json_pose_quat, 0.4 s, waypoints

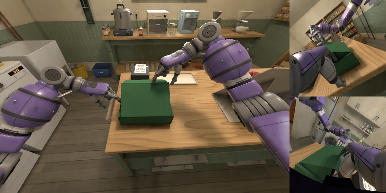R 518 -84 1037, -10 23 -97, -17 95 25, 52, tips 15 2 125, 15 94 125, 6 44 74, -10 40 66. L 462 152 952, 2 -37 -93, -5 93 -38, 51, tips 15 -2 124, 15 -91 126, 7 -44 74, -10 -40 66. Base. Head 0 46. Camera 172 0 1299, 70 0 -72, 0 -100 0
{"right": {"position": [0.518, -0.084, 1.037], "rotation": [0.038, 0.093, -0.987, -0.122], "gripper": 0.052, "thumb": [0.015, 0.002, 0.125], "index": [0.015, 0.094, 0.125], "middle": [0.006, 0.044, 0.074], "ring": [-0.010, 0.040, 0.066]}, "left": {"position": [0.462, 0.152, 0.952], "rotation": [0.006, -0.027, 0.981, -0.191], "gripper": 0.051, "thumb": [0.015, -0.002, 0.124], "index": [0.015, -0.091, 0.126], "middle": [0.007, -0.044, 0.074], "ring": [-0.010, -0.040, 0.066]}, "base": [0.000, 0.000, 0.000], "head": [0.001, 0.799]}

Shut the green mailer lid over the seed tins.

{"right": {"position": [0.522, -0.072, 1.047], "rotation": [0.042, 0.130, -0.991, -0.014], "thumb": [0.015, 0.001, 0.125], "index": [0.014, 0.092, 0.125]}, "left": {"position": [0.462, 0.153, 0.950], "rotation": [0.006, -0.029, 0.981, -0.191], "gripper": 0.052, "thumb": [0.015, -0.001, 0.124], "index": [0.015, -0.094, 0.125]}, "head": [-0.001, 0.799]}
